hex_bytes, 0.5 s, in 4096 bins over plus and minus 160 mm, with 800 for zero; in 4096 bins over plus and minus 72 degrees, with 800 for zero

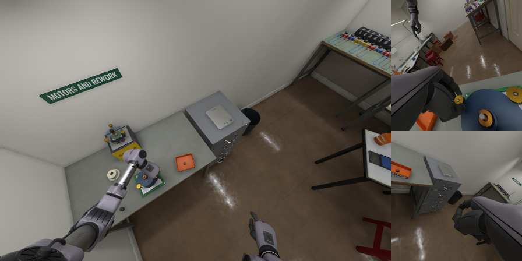R 261 773 -77, 1 100 0, 31 0 95, 0, tips 32 78 94, 26 110 121, 5 41 64, -11 37 59, -27 36 54. L -264 914 186, 0 100 1, -86 0 52, 16, tips 17 -30 124, 22 -62 125, 5 -61 125, -12 -43 56, -28 -40 51. Base. Camera 1018, 0 87 50, 100 0 0

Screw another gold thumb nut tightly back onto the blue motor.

800800800800800800FFF8008008008008008008008008008008008008008008007FD7FB7FC8087F98FAFA181589E83280E79E81B8007B782C800800800800800800800800800
